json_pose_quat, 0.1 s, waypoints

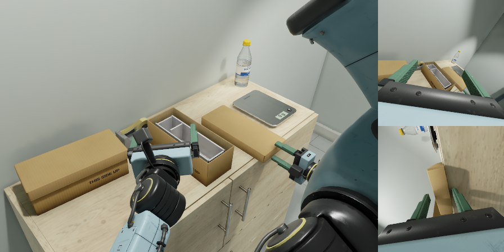R 369 -319 20, 100 1 0, 0 0 -100, 55. L 410 145 328, 72 -69 -11, -67 -72 15, 110. Camera -23 504 782, 56 -56 -61, -69 -72 2
{"right": {"position": [0.369, -0.319, 0.020], "rotation": [0.501, -0.501, 0.501, -0.497], "gripper": 0.055}, "left": {"position": [0.410, 0.145, 0.328], "rotation": [0.294, 0.709, -0.225, 0.599], "gripper": 0.110}}

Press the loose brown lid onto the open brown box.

{"right": {"rotation": [0.504, -0.503, 0.498, -0.495], "gripper": 0.028}}
